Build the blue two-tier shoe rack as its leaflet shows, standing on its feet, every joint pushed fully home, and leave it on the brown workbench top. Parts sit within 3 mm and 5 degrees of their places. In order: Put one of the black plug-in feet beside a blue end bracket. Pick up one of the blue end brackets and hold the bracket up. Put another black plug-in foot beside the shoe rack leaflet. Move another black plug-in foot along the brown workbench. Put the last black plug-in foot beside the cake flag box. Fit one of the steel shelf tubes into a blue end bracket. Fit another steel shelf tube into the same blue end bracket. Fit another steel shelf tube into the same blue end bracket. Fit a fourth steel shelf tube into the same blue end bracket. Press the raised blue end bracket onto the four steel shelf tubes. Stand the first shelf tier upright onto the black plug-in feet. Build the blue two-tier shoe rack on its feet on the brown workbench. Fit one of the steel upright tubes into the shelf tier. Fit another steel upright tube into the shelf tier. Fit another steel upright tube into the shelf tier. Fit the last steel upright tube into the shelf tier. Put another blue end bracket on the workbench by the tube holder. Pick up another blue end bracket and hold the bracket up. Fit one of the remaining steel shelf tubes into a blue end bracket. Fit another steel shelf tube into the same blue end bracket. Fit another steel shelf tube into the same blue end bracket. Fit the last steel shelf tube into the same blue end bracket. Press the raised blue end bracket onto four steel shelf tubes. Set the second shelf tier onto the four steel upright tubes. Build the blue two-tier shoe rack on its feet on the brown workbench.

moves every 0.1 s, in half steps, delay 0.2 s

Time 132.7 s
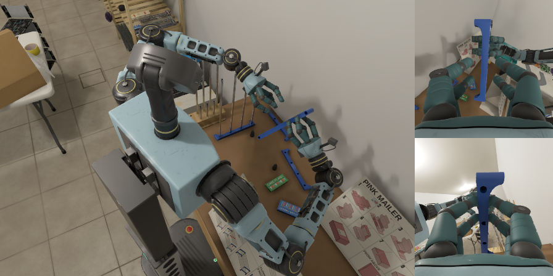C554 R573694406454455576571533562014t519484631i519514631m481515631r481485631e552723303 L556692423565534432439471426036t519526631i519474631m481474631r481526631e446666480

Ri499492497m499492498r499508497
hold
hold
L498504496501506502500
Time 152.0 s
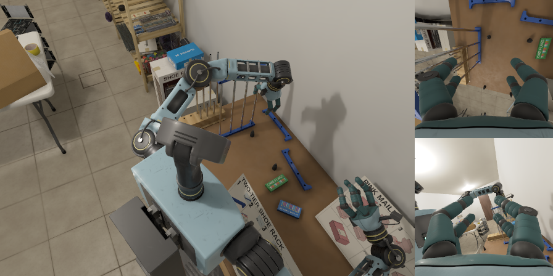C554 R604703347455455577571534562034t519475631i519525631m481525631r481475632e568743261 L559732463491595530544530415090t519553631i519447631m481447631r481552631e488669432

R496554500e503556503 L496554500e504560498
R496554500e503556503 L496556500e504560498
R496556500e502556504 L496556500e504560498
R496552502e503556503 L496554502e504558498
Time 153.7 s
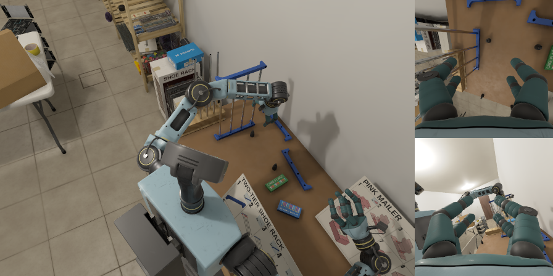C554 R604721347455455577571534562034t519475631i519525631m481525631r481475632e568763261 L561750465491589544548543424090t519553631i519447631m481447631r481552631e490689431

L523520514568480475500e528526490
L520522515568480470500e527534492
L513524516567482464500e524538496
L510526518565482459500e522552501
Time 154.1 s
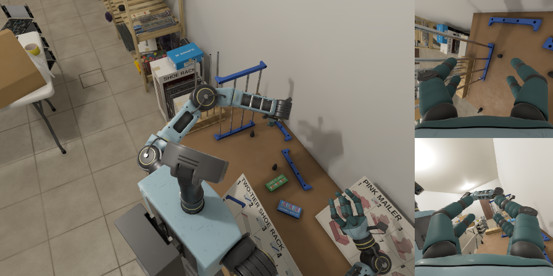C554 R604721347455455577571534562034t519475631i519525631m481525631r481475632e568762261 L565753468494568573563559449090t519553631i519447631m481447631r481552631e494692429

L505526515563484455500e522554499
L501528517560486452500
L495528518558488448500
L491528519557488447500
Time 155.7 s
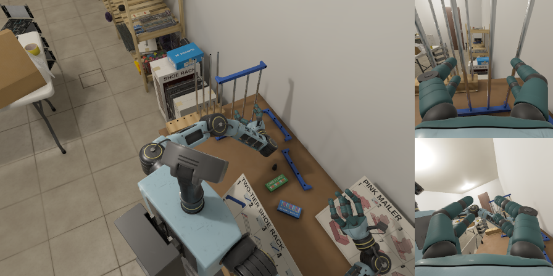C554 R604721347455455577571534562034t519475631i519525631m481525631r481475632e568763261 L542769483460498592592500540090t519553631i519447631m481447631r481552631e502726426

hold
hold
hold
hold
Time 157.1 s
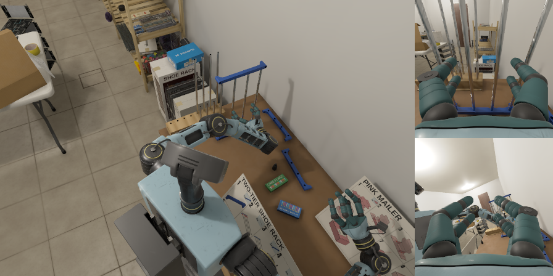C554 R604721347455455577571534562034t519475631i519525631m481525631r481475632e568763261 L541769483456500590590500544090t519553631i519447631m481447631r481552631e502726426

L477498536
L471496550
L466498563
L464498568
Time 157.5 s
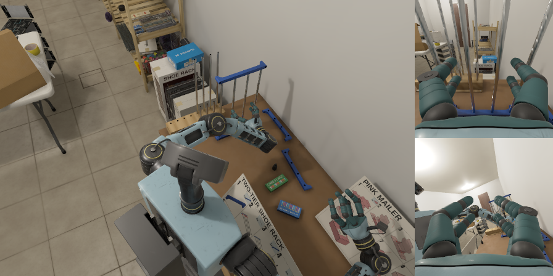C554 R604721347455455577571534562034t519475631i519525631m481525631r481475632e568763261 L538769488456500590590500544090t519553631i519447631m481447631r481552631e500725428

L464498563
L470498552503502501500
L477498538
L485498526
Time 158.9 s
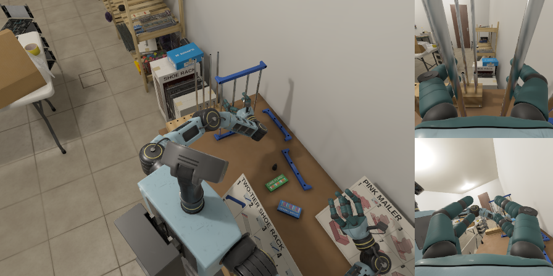C554 R604721347455455577571534562034t519475631i519525631m481525631r481475632e568763261 L531769502456499590590500544084t519550631i519450631m481451631r481550631e496725433

Lt500496500i500505500m500506500r500496500
Lt500496500i500505500m500506500r500496500
Lt500496500i500505500m500505500r500495500
Lt500496500i500505500m500505500
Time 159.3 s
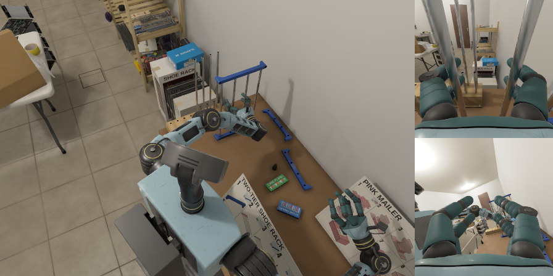C554 R604721347455455577571534562034t519475631i519525631m481525631r481475632e568763261 L532769502456499590590500544073t519545631i519456631m481458631r481545631e496726433

Lt500496500i500505500m500505500r500495500
Lt500496500i500505500m500505500r500495500
Lt500496500i500505500m500505500r500495500
Lt500495500i500505500m500505500r500495500
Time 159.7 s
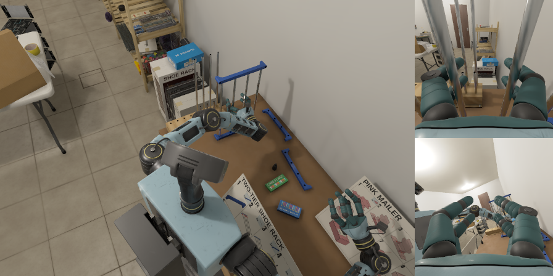C554 R604721347455455577571534562034t519475631i519525631m481525631r481475632e568763261 L532769502456499590590500544064t519541631i519460631m481462631r481541631e496726433

Lt500495500i500505500m500505500r500495500
Lt500495500i500505500m500505500r500495500
Lt500495500i500505500m500505500r500495500
Lt500495500i500505500m500505500r500495500
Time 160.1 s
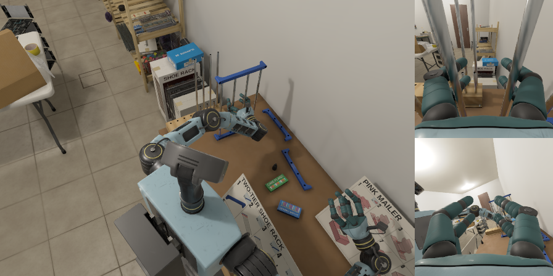C554 R604721347455455577571534562034t519475631i519525631m481525631r481475632e568763261 L532769502456499590590500544052t519534631i519467631m481469631r481535631e496726433

Lt500495500i500505500m500505500r500495500
Lt500495500i500505500m500505500r500495500
Lt500494500i500505500m500499500r500495500
Lt500499500i500505500m500498500r500495500
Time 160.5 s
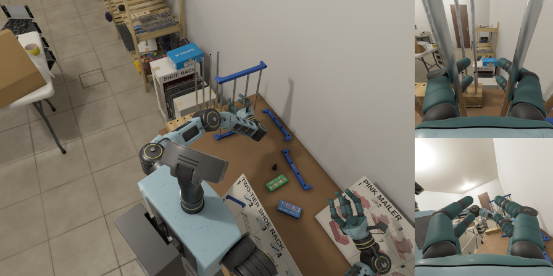C554 R604721347455455577571534562034t519475631i519525631m481525631r481475632e568763261 L531769502456499590590500544040t519528631i519472631m481473631r481529631e496726433

Lt500499500i500501500m500501500r500499500
Lt500490497i500515496m500519495r500485496
Lt500479492i500529488m500533487r500471488
Lt500474489i500537481m500538481r500463482
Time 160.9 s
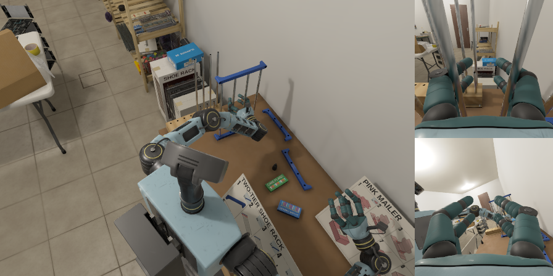C554 R604721347455455577571534562034t519475631i519525631m481525631r481475632e568763261 L531769502456499590590500544029t519523630i519478630m481479630r481523630e496726433

R496500500 L496498500i500530485m500529486r500469485
R494506502495498498500 L496492500t500485495i500523490m500524490r500475489
R492514506488494497500 L497482499i500520493m500522492r500477492
R490526511477488493500 L497466499499500498500t500487497r500478492
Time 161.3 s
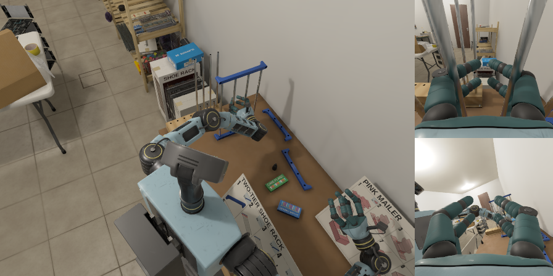C554 R604721347454455577571534562034t519475631i519525631m481525631r481475632e568762261 L531769502456499590590500544011t519515625i519488624m481488624r481514625e495725433

R486536517466484491500 L499452498498500494500
R484544522453480488500 L502440499493498488500
R483548525445478485500 L504434498489496481500
R483548525438478483500 L508440492485494471500
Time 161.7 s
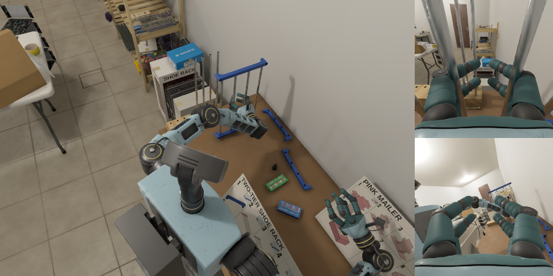C554 R602727350446470579567541561034t519475631i519525631m481525631r481475632e572758260 L532763502456501590590499544013t519516626i519487625m481487625r481515625e494720435

R484548522436478482500 L508452488482492464500
R484550522434482483500 L509470481482490458500
R484550522435484480500 L505486476481486456500
R482550523439488481500 L504502470481484456500
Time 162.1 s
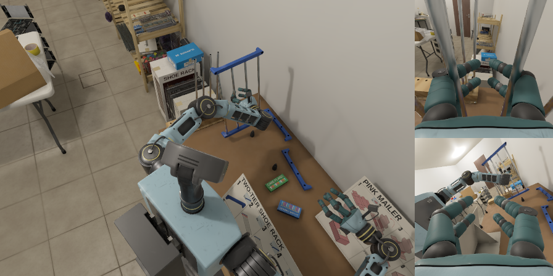C554 R599736354435502576564555553034t519475631i519525631m481525631r481475632e580749261 L533755500454517587587487548013t519516626i519487625m481487625r481515625e491712437

R484546522447490484500 L500512465481482456500
R486538519458494488500 L498520461481480456500
R489528516469496489500 L497524458483480455500
R491518508 L493528455483476457500
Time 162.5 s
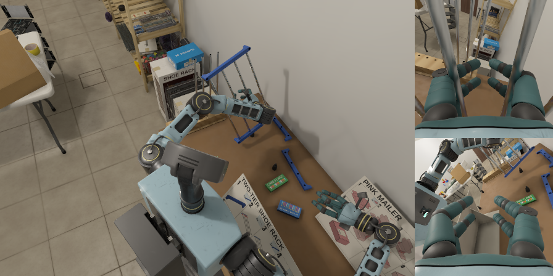C554 R597745358432531566566564539034t519475631i519525631m481525631r481475632e585744265 L534757494453538580576472558013t519516626i519487625m481487625r481515625e488710438

L492530451482476458500
R496502500 L491534449482474460500
L491536449482474460500
L490540448481472460500
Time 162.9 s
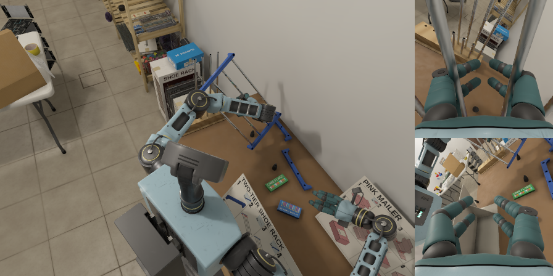C554 R596747359432538563568565535034t519475631i519525631m481525631r481475632e586743266 L534762487455556570560461570013t519516626i519487625m481487625r481515625e485711441

L488542446481470460500
L487544445481470462500
L484544444481468462500
L485544441480468463500
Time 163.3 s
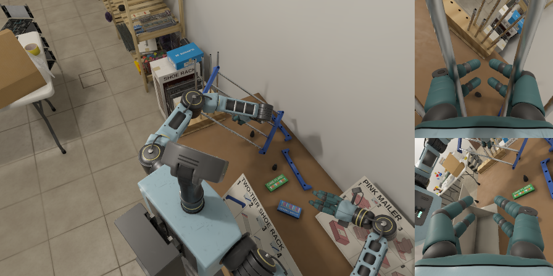C554 R597747359432538563568565535034t519475631i519525631m481525631r481475632e586743266 L533770478459572557538457582013t519516626i519487625m481487625r481515625e480713443

L483546440480468465500
L483548440479466466500
L482550438479466466500
L481552436477466467500
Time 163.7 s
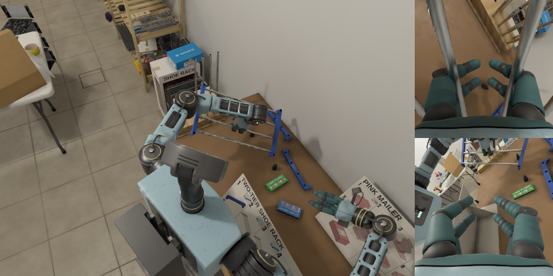C554 R596747359432538563568565535034t519475631i519525631m481525631r481475632e586743266 L531778468466584542514461591013t519516626i519487625m481487625r481515625e474717446

L478552435477466467500
L476552434476466469500
L475552432476466469500
L474552431474468470500
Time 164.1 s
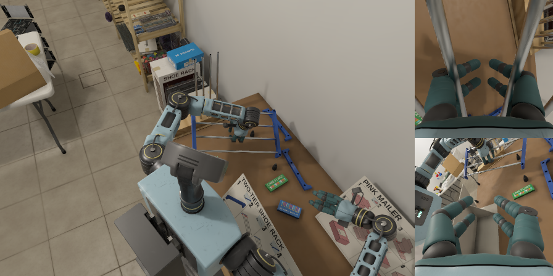C554 R596747359432537563568565535034t519475631i519525631m481525631r481475632e586743266 L528786457477594525490472595013t519516626i519487625m481487625r481515625e465721448

L474554431474468470500t500485495
L474550435475470472500e438518503
L476544441477474473500
L480534454482482479500
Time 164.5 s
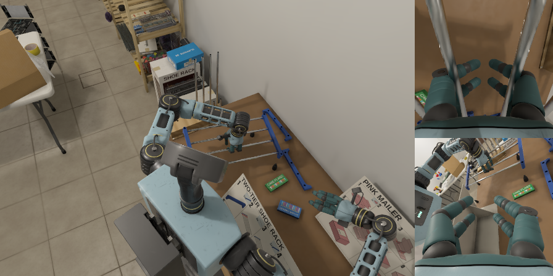C554 R596747359432538563568565535034t519475631i519525631m481525631r481475632e586743266 L524796445491599508467490594012t519515625i519487625m481487625r481515625e456725449

L486524467487488484500
L491514480
L496506491496496495500
hold
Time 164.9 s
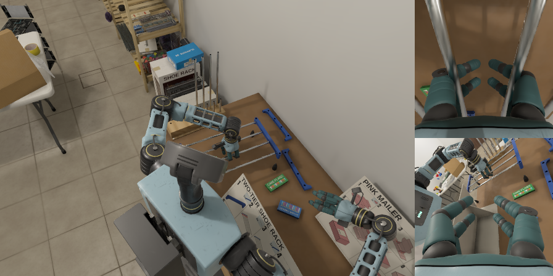C554 R596747359432538563568565535034t519475631i519525631m481525631r481475632e586743266 L522800440499600501460499592012t519515625i519487625m481487625r481515625e449727449

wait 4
L497500497
hold
hold
hold
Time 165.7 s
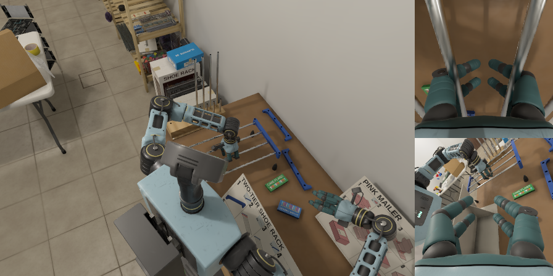C554 R596747359432538563568565535034t519475631i519525631m481525631r481475632e586743266 L522800439500600500459500591012t519515625i519487625m481487625r481515625e449727449

L499504498
L499510498
L499522498
L499530498
L501540497
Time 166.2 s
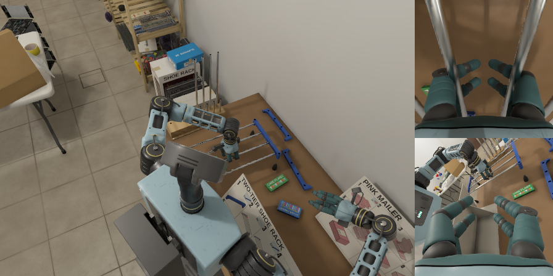C554 R596747359432538563568565535034t519475631i519525631m481525631r481475632e586743266 L522802439500600500459500591012t519515625i519487625m481487625r481515625e449728449

L501544497
L499542498500500500500
L499534498
L497524497
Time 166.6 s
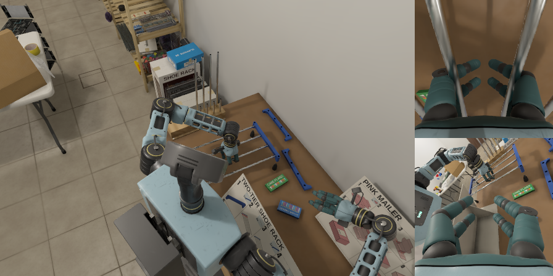C554 R596747359432538563568565535034t519475631i519525631m481525631r481475632e586743266 L523809439500600500459500591012t519515625i519487625m481487625r481515625e451731448

L497514499
hold
hold
hold
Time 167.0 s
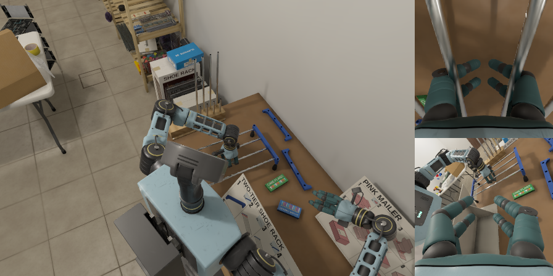C554 R596747359432538563568565535034t519475631i519525631m481525631r481475632e586743266 L523813439500600500459500591012t519515625i519487625m481487625r481515625e451732448

hold
L499500498
L499502498
L497504499
L497506499
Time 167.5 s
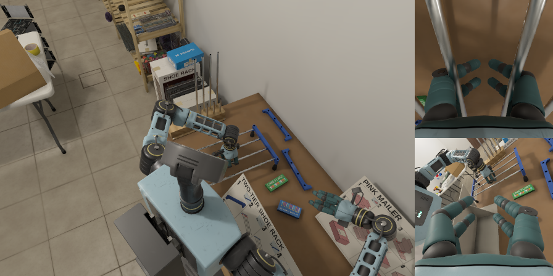C554 R596747359432538563568565535034t519475631i519525631m481525631r481475632e586743266 L523813439500600500459500591012t519515625i519487625m481487625r481515625e451732448

L497510499
L499514498
L499518498
L499522498
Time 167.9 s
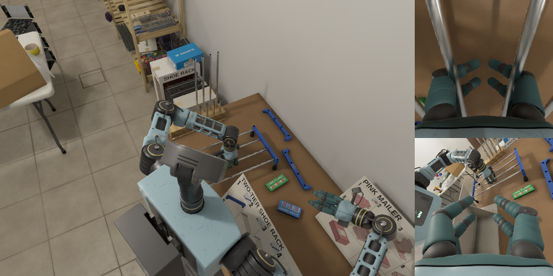C554 R596747359432538563568565535034t519475631i519525631m481525631r481475632e586743266 L523815439500600500459500591012t519515625i519487625m481487625r481515625e452733448

L499528498
L497532499
L497536499
L497538499t500487497i500523490m500524490r500476490
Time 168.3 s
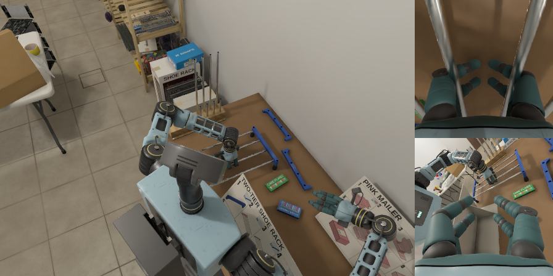C554 R596747359432538563568564535034t519475631i519525631m481525631r481475632e586743267 L523817439500600500459500591012t519515625i519487625m481487625r481515625e452734447

L497536499
hold
L497524499
L497516499
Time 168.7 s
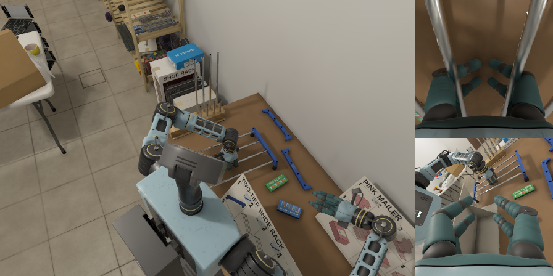C554 R596747358432537563568564535034t519475631i519525631m481525631r481475632e586743267 L523818439500600500459500591011t519515625i519488624m481488624r481514625e453735447

L497508499
L497502499
hold
hold
